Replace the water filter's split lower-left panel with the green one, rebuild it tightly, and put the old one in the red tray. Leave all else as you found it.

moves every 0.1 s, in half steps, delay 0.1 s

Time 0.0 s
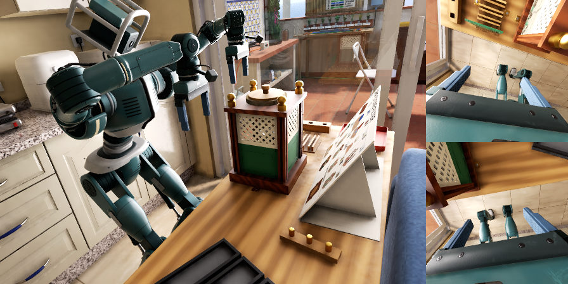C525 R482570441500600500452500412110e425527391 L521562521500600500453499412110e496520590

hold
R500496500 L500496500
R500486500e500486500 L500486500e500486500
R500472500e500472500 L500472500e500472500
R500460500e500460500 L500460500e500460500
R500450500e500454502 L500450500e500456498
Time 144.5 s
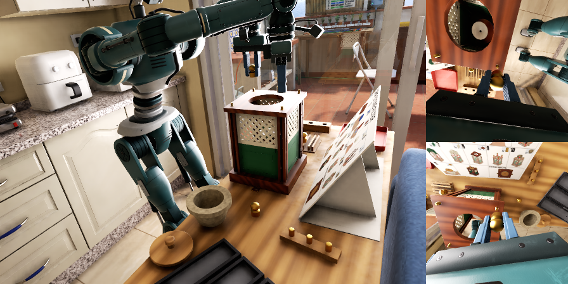C525 R543551433500600500477500403026e469507422 L531553489500600500417500555026e536481561

R500514500 L500514500
R500528500 L500528500
R500542500 L498540500
R500544500 L498542498
R498536502 L498536498
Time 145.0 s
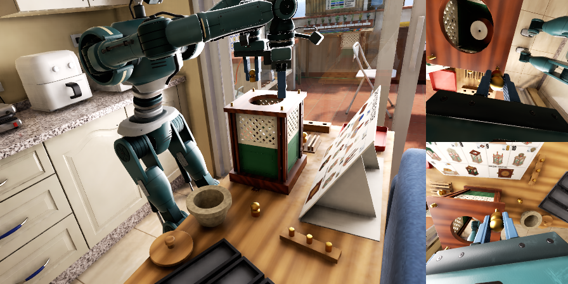C525 R543556433500600500477500403026e469510421 L531558489500600500416500555026e537483560

R498524500 L500526500
R500516500 L500518500
R500512500500508500500 L500512500498506500500
R500508500500546500500 L500506500498546500500
R500502500500586500500 L500502500500588500500
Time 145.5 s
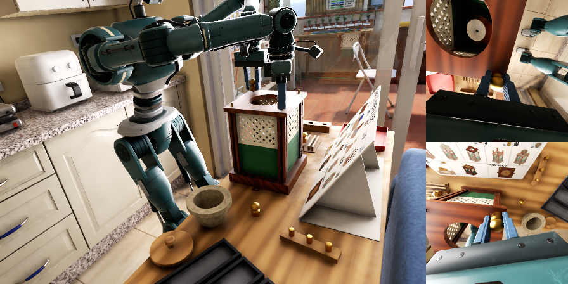C525 R543563433500600500475500403026e469513421 L530565488500600500417500556026e538486559

R500500500500608502500e500492502 L500502500500610500500e509518502
R500500500500614502500 L500502500500614500500
R500500500500616502500 L500502500500614500500
R500500500500616500500 L500502500500614500500
R500500500500614500500 L502502500500614500500
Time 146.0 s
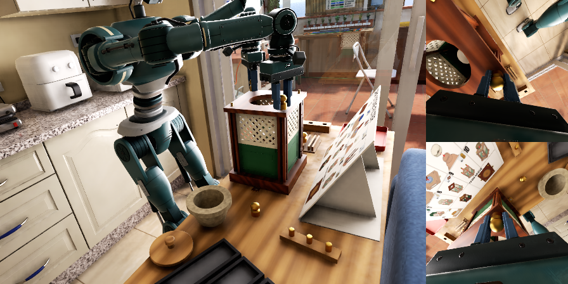C525 R543563433500600500404500471026e469512421 L530565488500600500505500600026e541492560

R500500500500614502500 L502502500500616500500
R500500500500614502500 L500502500500614500500e507518503
R500500500500614502500 L500502500500614500500
R498500500500614502500 L500502500498614500500
R498500500500614502500 L502502500498614500500e505514503
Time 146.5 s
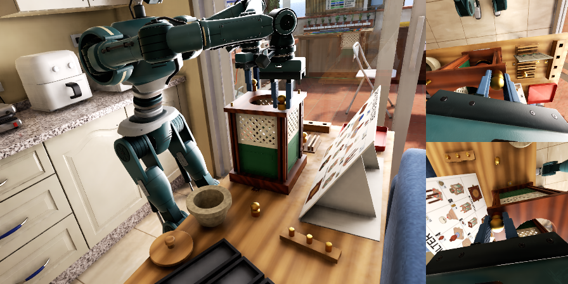C525 R543563433500600500420500560026e469511421 L530565488500600500584500555026e543496560

R498500500500614502500 L500502500500614500500
R500500500500616502500 L500502498500616500500
R500500500500616502500 L500502498500616500500
R500500500500616502500e501490504 L502500500500616500500
R498500500500614502500 L500500500500614500500e502510502
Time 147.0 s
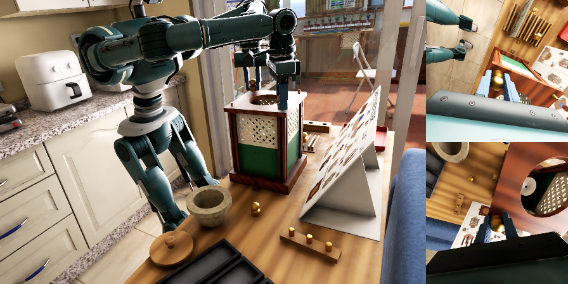C525 R543563433500600500522500598026e469510421 L530565488500600500584500446026e544501561

R498500500500614502500 L500500500498614500500
R500500500500614502500 L500500500500614500500
R500502500500614502500 L500500498500614500500
R498502500500614502500 L500500498500614500500e502508500
R498502500500614502500 L500500500498614500500
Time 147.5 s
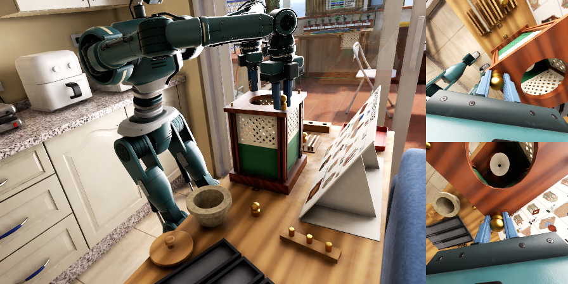C525 R543563433500600500591500541026e469508421 L530565488500600500507500400026e545504561

R498502500500614502500 L500500500498614500500
R500502500498616502500 L500500498500616500500
R500502500500616502500 L500500498500616500500e502510500
R498502500500606502510 L500502498500606500510
R498502500500568502508 L500502500498568500508
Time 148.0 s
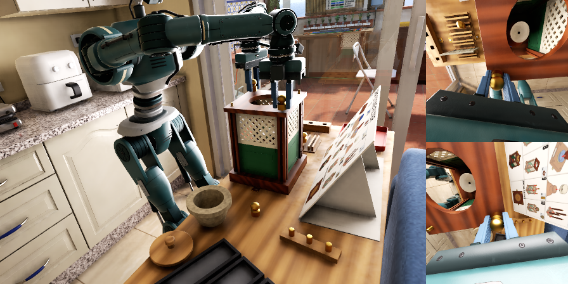C525 R543564433500600500581500441026e469507422 L530565488500600501417500444026e545507561

R500500500500526500500
R500500500500504500500 L502500500500504500500
R500500500
R500500500 L500500500
hold
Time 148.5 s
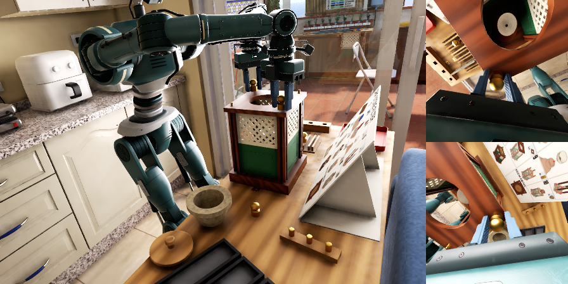C525 R543564433500600500560500420034e469506422 L530566488500600500404500472034e546508561

hold
R500500500500454500500 L500500500500454500500e498490500
R500500500500408500500 L500500500500406500500
R500500500500386500500 L500498500500386500500
R500500500500386500500 L500500500500386500500
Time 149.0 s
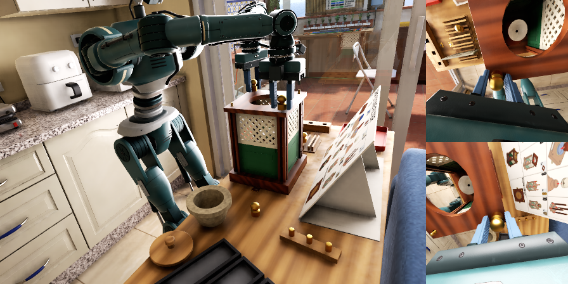C525 R543564433500600500587500451034e469507422 L531566488500600500425500434034e545507561

R500500500500386498500 L500500500500386500500e498488500
R500500500502386498500 L500500500500386500500
R500500500502386500500 L500500500500386500500
R500500498500386500500 L500500500500386500500e496484501
R502500500500386500500e500500502 L500500500500386500500
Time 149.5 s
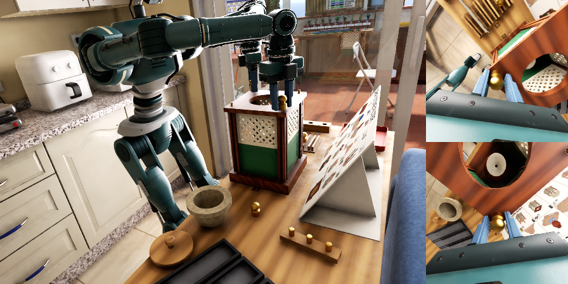C525 R543564433500600500586500551034e469509421 L530566488500600500518500402034e545504561

R500498500500386500500 L500500500500386500500
R500498500500386498500 L498500500500386500500
R500502500500386500500 L500500500500386500500
R500500500500386500500 L500500500500386500500
R500500500500386500500 L500500500500386498500
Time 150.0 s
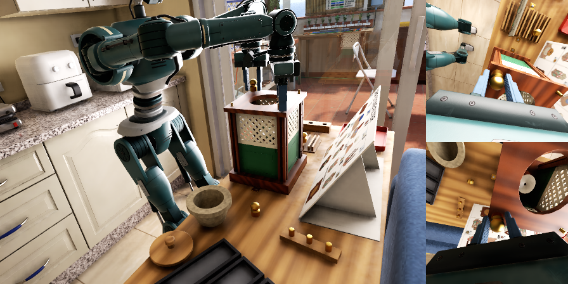C525 R543564433500600500500500600034e469510421 L530566488500600500594500466034e544500561

R500500500502384500500 L500500500500384498500e494480499
R500500500502384500500 L500498500500384500500
R500500500500384500500 L500500500500384500500
R500500500500386500500 L500500500500386500500
R500500500500386500500 L500500500500386500500e493480497
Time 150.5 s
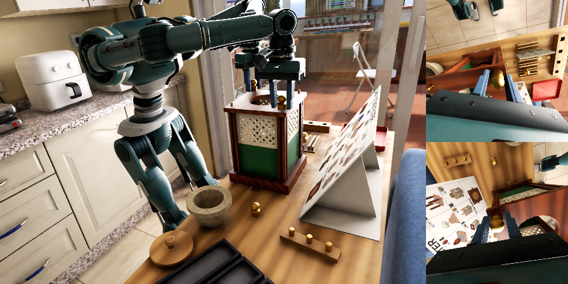C525 R543564433500600500413500550034e469511421 L531566488500600500577500564034e543496561

R500500500502386500500 L500500500500386500500
R500500500502386500500 L500500500500386500500
R500500500500386500500 L500500500500386500500
R500500500500386498500 L500500500500386500500e489474496
R500500500500386500500 L500500500500386500500
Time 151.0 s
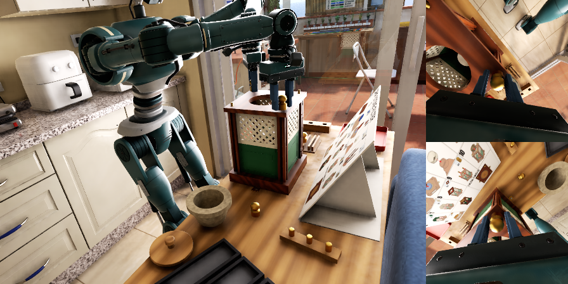C525 R543564433500600500413500451034e469512421 L531566488500600500483500599034e541492560

R500500500500386500500 L500500500500386500500
R500500502500394500500 L500500500500394500500
R500500500500432500500 L500500500500432500500
R500500498500474500500 L498500500500474500500
L500500500
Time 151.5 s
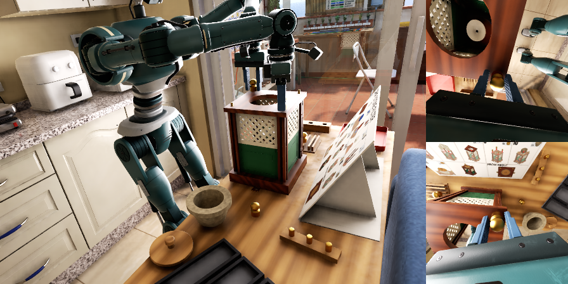C525 R543564433500600500477500403034e469513421 L530565488500600500416500555034e538486559

R500500500500500500466 L500500500500500500466
hold
L500500500
hold
hold
